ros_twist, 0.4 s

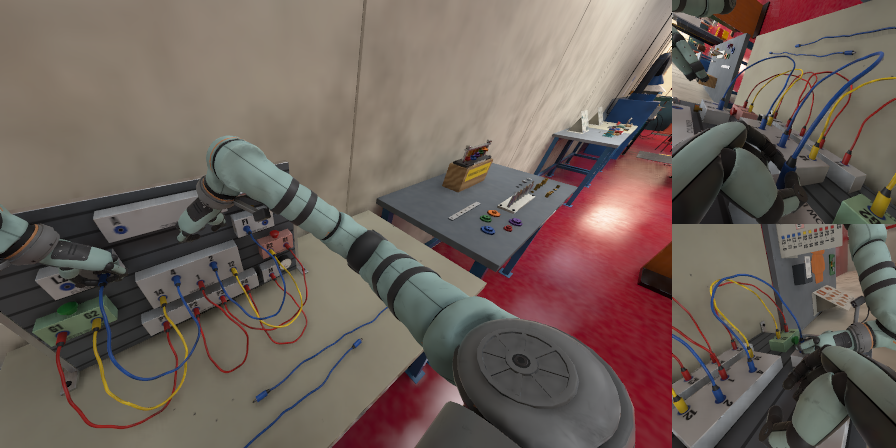R 564 -80 340, 58 -14 -81, 0 98 -18, 13, tips 14 22 91, 14 57 92, 6 37 62. L 613 112 268, 31 10 -95, 20 97 17, 1, tips 18 -29 90, 15 -48 92, 5 -38 53. Base. Head -38 31. Camera 104 -55 637, 64 -52 -57, -61 -79 5

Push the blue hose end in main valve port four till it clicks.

right_twist: {linear: {x: 0.001, y: -0.001, z: -0.001}, angular: {x: 0.00, y: 0.00, z: 0.00}}
right_gripper: {position: 0.013}
right_thumb: {thumb_x: 0.000, thumb_y: 0.000, thumb_z: 0.000}
right_index: {index_x: 0.000, index_y: 0.000, index_z: 0.000}
right_middle: {middle_x: 0.000, middle_y: 0.000, middle_z: 0.000}
left_twist: {linear: {x: 0.005, y: 0.000, z: 0.001}, angular: {x: 0.00, y: 0.00, z: 0.00}}
left_gripper: {position: 0.000}
left_thumb: {thumb_x: 0.001, thumb_y: -0.002, thumb_z: -0.003}
left_index: {index_x: 0.000, index_y: 0.003, index_z: -0.004}
left_middle: {middle_x: 0.000, middle_y: 0.000, middle_z: 0.000}
cmd_vel: {linear: {x: 0.000, y: 0.000}, angular: {z: 0.000}}
head: {pan: 0.00, tilt: 0.00}
